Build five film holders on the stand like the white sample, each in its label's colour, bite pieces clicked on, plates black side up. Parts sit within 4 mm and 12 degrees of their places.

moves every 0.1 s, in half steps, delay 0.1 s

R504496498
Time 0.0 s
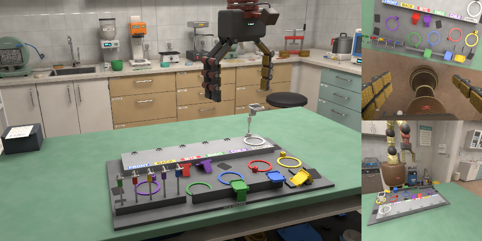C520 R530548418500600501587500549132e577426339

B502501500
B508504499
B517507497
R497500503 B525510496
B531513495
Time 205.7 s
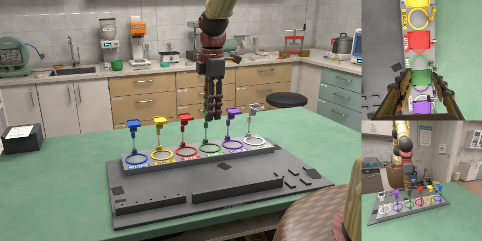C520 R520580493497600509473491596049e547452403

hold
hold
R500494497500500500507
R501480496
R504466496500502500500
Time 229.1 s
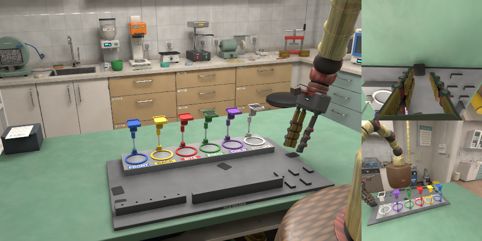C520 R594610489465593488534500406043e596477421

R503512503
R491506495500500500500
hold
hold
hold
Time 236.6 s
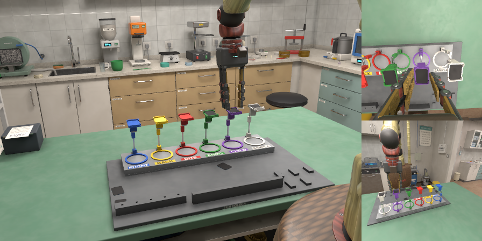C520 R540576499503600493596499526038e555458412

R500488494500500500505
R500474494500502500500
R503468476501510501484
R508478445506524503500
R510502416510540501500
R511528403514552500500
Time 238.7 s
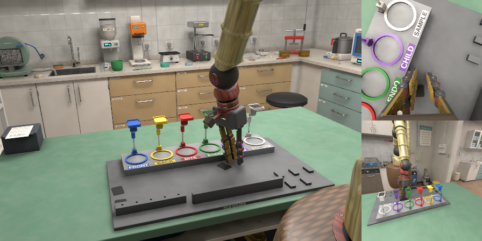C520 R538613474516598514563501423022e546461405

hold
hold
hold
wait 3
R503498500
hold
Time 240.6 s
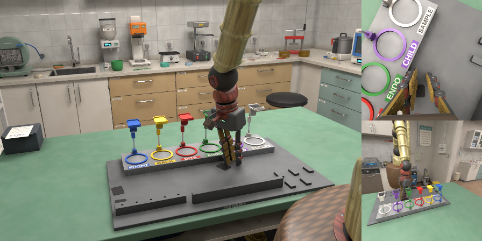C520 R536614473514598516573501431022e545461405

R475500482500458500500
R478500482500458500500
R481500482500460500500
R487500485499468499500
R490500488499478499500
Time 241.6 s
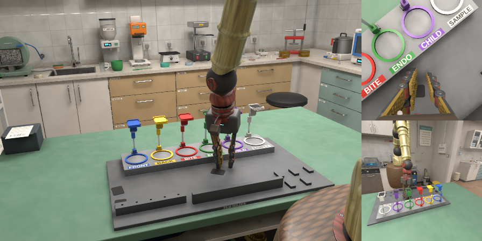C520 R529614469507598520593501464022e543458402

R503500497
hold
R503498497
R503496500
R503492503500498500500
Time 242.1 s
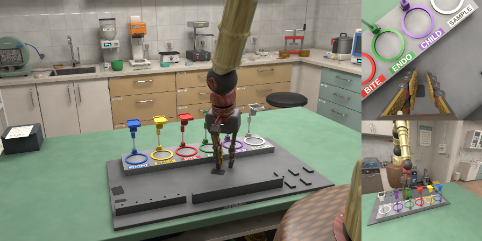C520 R529614469507598520593501464022e544458402

R501484501500496500500
R496478502501482499500
R489480500501462499500
R483488498500446500500
R482492499499438501500
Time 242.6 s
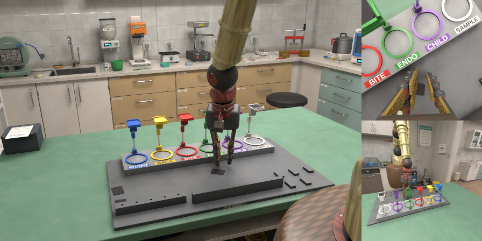C520 R527611470503598522599500487022e544455401

R480494501500436500500
R480492501501436501500
R480494498500436500500
R482494499500434500500
R479494499500434500500
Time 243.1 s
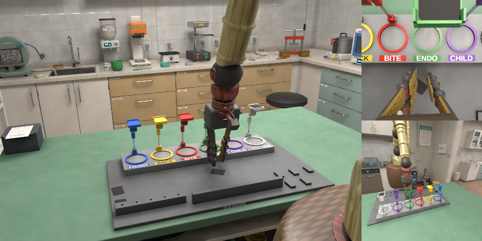C520 R523610470493598520593500536022e545454403

R479496499499434501500
R480498498499434501500
R482498499501434501500
R483498498501438501500
R483502498501442501500
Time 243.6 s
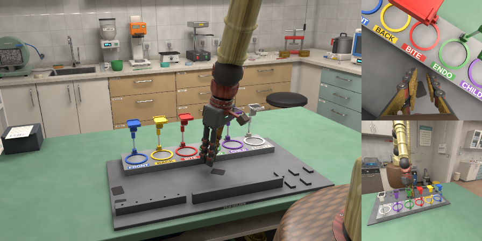C520 R517610470482598513555499583022e547457404

R489506498500456500500
R494512497500474500500
R499510499
hold
hold
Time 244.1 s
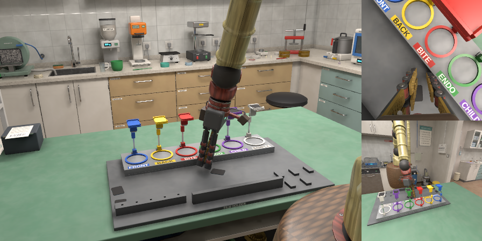C520 R515613470480598508536499593022e546460406

hold
hold
hold
R500502497500498500500
R500506497
R501508496
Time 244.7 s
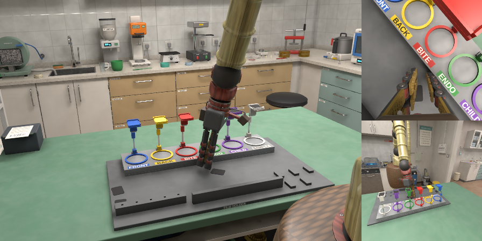C520 R515614470480598508536499593022e546461406

R503504497
R507500496500496500500
R511502491500492500500
R516502485500480500500
R521500481500468500500
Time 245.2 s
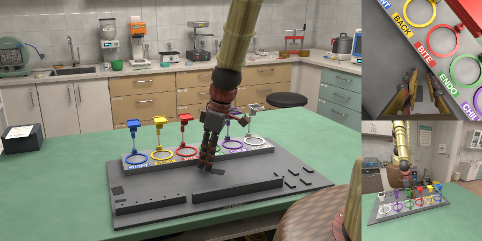C520 R516614469480598508532499595022e547461406

R525500479500460500500
R526500481500458500500
R525500482500458500500
R525500485500458500500
R526500486500460500500
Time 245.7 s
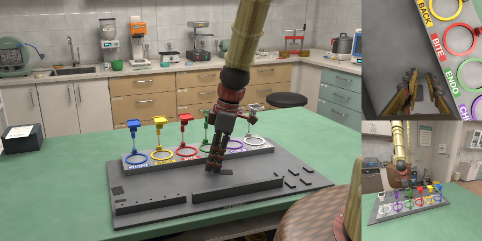C520 R521614465478598500499500600022e551461407

R527500489500462500500
R521500492501470499500
R514500494501480499500
hold
R504500498
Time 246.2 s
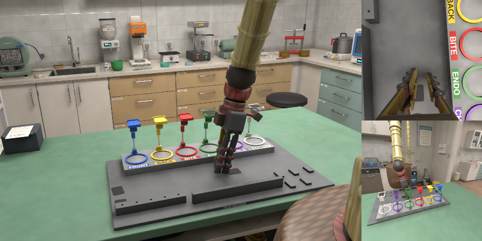C520 R525614463479598495474499597022e553462407

R503500500501500501500
hold
hold
hold
R502500504
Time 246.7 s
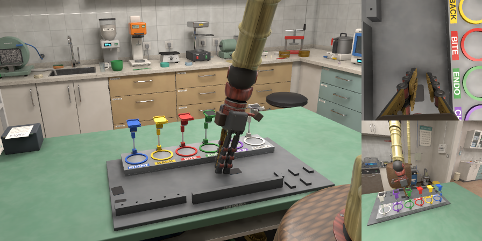C520 R526614463479598495473499596022e553462407

R505500510
R519500515
R535500516
R549500512
R554500512
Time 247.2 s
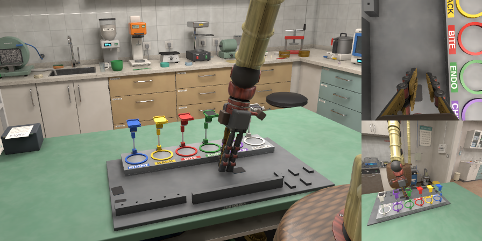C520 R531614466479598495473499596022e556462408

R557500512
R556500514
R554500515
R553500514
R553500514
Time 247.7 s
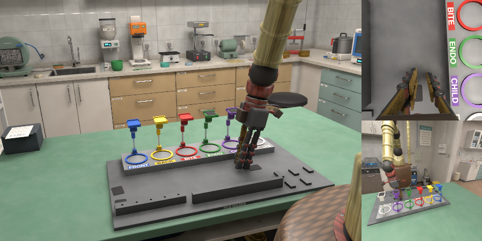C520 R543614469479598495473499596022e563463410

R553500511
R553500511
R553500514
R553500514
R547500511
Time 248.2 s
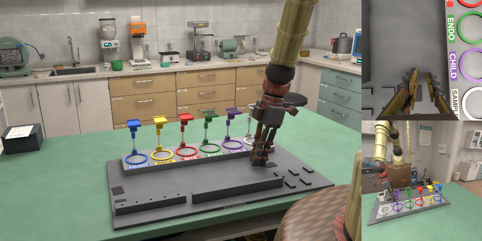C520 R558614473479598495473499596022e572465412

R539500509501500499500
R526500505
hold
R503500500
hold
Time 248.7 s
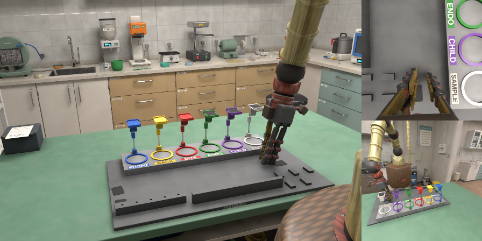C520 R563614475479598495473499596022e575466412

hold
R506500503
R514500505
R527500509
R537500510
R543500510
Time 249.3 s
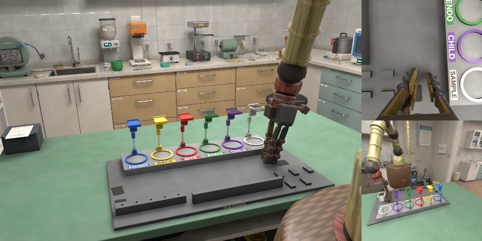C520 R567614477479598495473499596022e577467413

R541500508
R530500506
R520500502
R508500500
hold
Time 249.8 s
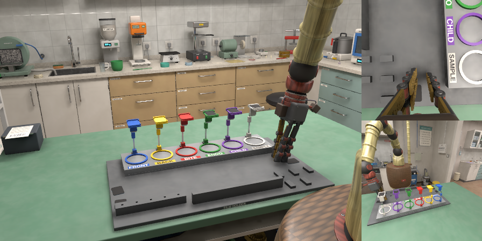C520 R575614479479598495473499596022e581468414

hold
R506500500
R514500502
R521500503
R524500503
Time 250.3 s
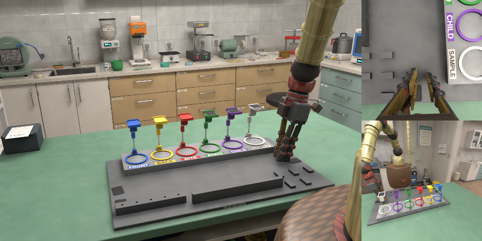C520 R577614479479598495473499596022e582468414

R523500505
R519500504
hold
hold
hold
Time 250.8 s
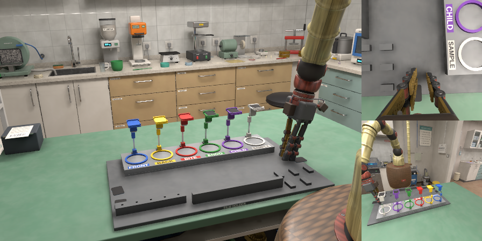C520 R581614480479598495473499596022e584469414

R496498496
R496496496500500500521
R498486496
R508476497499500504500
R540468499498500514500
R571472498495502523500
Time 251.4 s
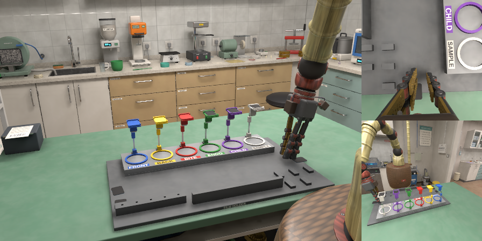C520 R584611480476597494473500596027e587468414

R581486499495502526500
R568500498495500523500
R532508497496500513500
R504512496499500504500
hold
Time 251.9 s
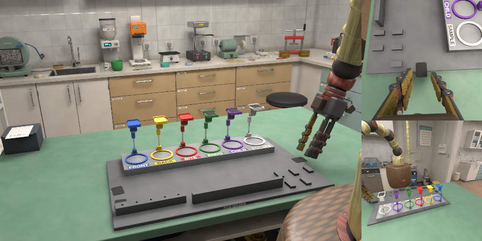C520 R597612481462592491474499597043e599475415

R494502495
hold
hold
hold
hold
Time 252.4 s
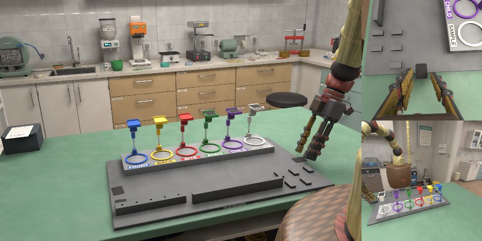C520 R597612480462592491474499597043e600475415

hold
hold
hold
R498496496
R497496497
hold
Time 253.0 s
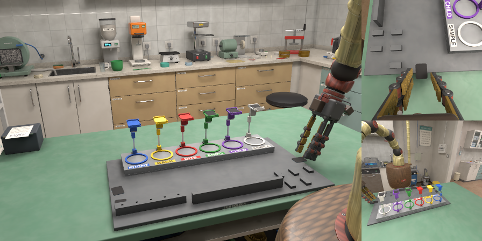C520 R597612480462592491474499597043e599475415

R497496497
hold
hold
R497502494
R494508495
R493512493
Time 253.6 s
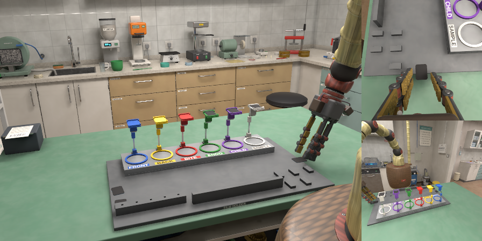C520 R596613480462592491474499597043e599475415

R493510496500500500484
R496506496
R497502497
hold
hold
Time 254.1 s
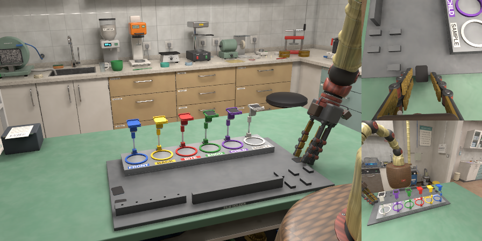C520 R595616480462592491474499597043e599477416

hold
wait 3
R500496497500500500496
hold
hold
hold
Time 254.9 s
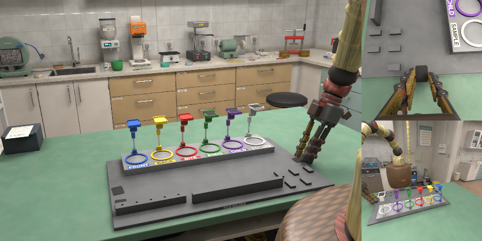C520 R595616480462592490474499597030e599477416

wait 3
R497480497
R494460497500502500500
R479428499501510499500
R460412499500518497500
R439404501501528496500
R424412500500534497500
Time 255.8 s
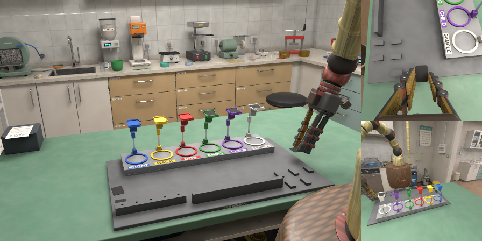C520 R590602480463593494483499598030e593463409

R414424502498540496500
R408432502498544496500
R405438502498546496500
R401442501498548496500
R398448501498548496500
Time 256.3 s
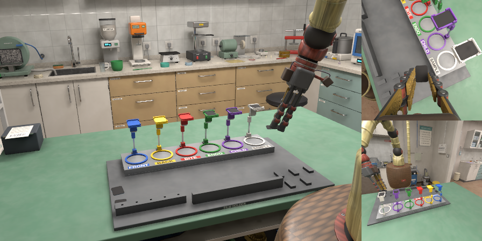C520 R567584481467594507520499598030e578448397

R395452501498550496500
R394456502497550494500
R394460502497552494500
R392464501496552496500
R391468500496554496500
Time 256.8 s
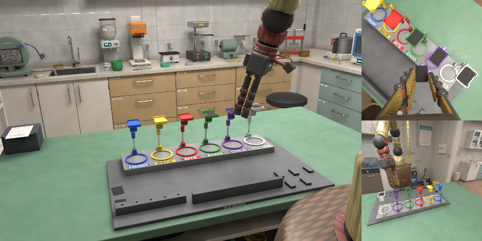C520 R541574481477596518560499580030e563439389

R390472501496554496500
R390478501494554497500
R390484501496554499500
R394492502496554499500
R412508500496544499500
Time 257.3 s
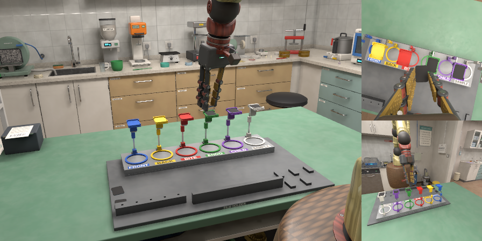C520 R512569482490597522589499545030e547440388

R438520499497532500500
R470526497499518501500
R493520499
hold
hold
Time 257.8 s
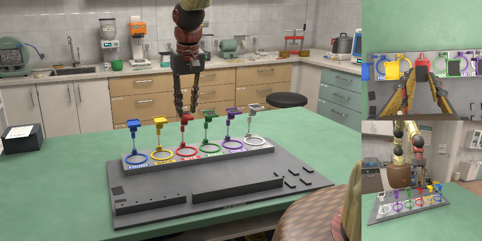C520 R501574482495598521596500526030e541444391

hold
R501498499
hold
hold
hold
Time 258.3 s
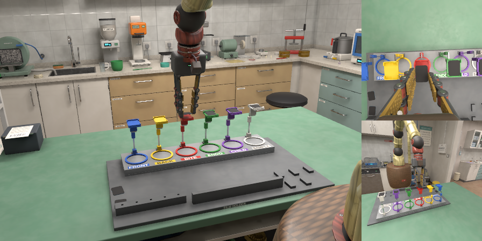C520 R501574482494598521596500527030e541444391

hold
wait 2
R506496500
hold
R506496500
hold
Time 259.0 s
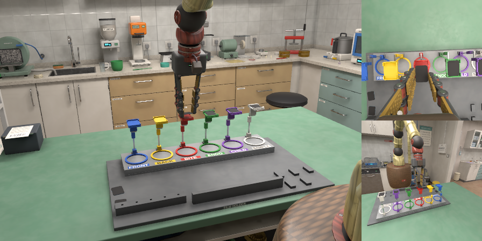C520 R501574482494598521596500527030e541444391

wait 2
R501500499
R500502500
R500504500
R501504499
R501504499
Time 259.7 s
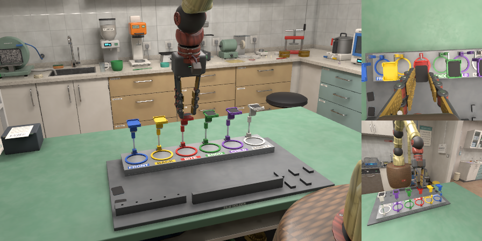C520 R501575482494598521596500526030e540445391

R501502501
R500500506
R500498508
R500496508
R502496507
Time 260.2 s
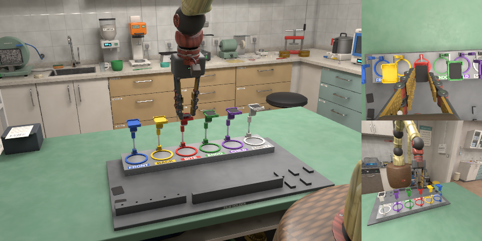C520 R500576484494598521596500527030e540446393

hold
hold
R501496499
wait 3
R503496500500500500510
R503496500500500500508
hold
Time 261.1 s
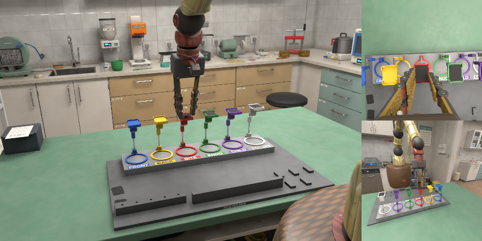C520 R500576485494598521596500527030e540446393

R503498497
hold
hold
R501486499500502500505
R500470497
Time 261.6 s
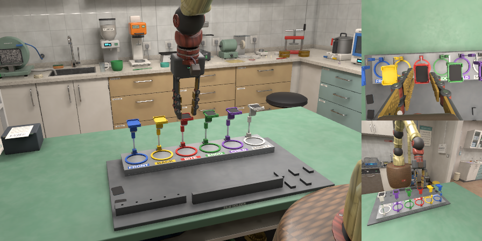C520 R500576485495598521596500526038e540446393

R487460485496512499484
R466466460491528497500
R441486440487544499500
R425508428484556499500
R419526422483560501500
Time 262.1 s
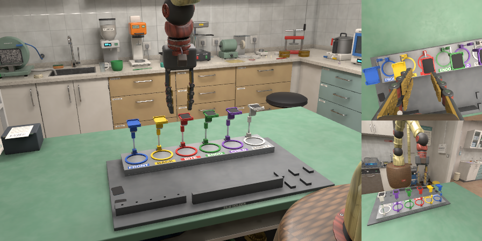C520 R492570476499599516600500504040e534444389

R419538422482562502500
R424544423483560506500
R427548423483560509500
R427550423485560510500
R427554426485558510500
